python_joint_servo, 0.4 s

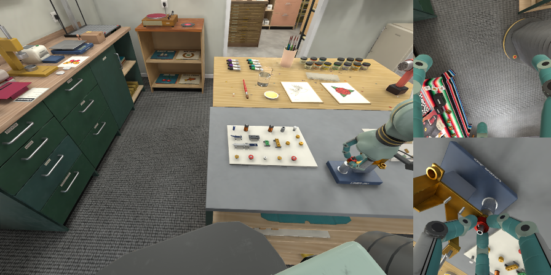R joints 122 110 -117 115 102 -104 -38, 295 -613 94, 22 -20 -96, 24 96 -14, 16, tips 0 -16 147, 14 8 146, -13 8 146. L joints 3 135 5 100 -79 109 -115, 335 442 398, 0 0 -100, 0 -100 0, 142, tips 0 82 147, 71 -41 147, -71 -41 147. Torso joints 408. Base. Head -18 45. Camera 100 -27 566, 67 -22 -71, -31 -95 0
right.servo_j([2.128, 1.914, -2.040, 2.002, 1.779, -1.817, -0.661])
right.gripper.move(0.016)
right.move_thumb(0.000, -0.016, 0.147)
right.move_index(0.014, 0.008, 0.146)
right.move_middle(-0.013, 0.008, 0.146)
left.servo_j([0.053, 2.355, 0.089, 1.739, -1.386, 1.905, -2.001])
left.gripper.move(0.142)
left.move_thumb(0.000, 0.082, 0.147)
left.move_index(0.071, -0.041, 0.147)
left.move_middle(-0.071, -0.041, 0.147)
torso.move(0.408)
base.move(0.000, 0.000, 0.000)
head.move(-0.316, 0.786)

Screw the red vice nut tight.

right.servo_j([2.061, 1.855, -2.022, 2.012, 1.778, -1.862, -0.305])
right.gripper.move(0.001)
right.move_thumb(0.000, -0.002, 0.140)
right.move_index(-0.001, -0.001, 0.137)
right.move_middle(0.002, -0.003, 0.137)
left.servo_j([0.056, 2.357, 0.088, 1.738, -1.386, 1.908, -2.004])
torso.move(0.407)
head.move(-0.314, 0.786)
